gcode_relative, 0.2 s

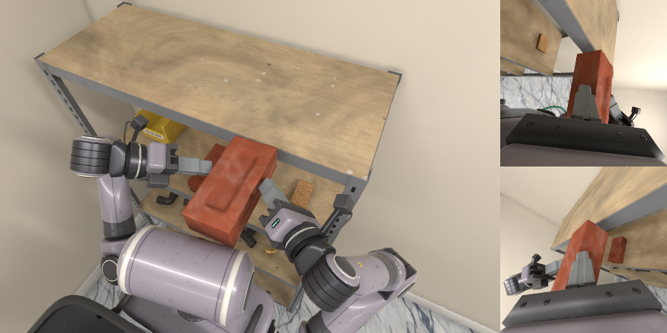R 259 -76 1529, 63 74 -24, 42 -58 -70, 0. L 253 63 1516, 58 -67 -47, 1 -57 82, 0. Camera -19 -184 2004, 52 27 -81, 45 -89 -1

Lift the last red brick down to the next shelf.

T1 G91 G1 X-0.2 Y-14.7 Z-42.3 A0.2 B0.4 C-1.7 S0.0
T2 G91 G1 X2.4 Y-13.6 Z-42.8 A0.2 B0.3 C-1.0 S0.0
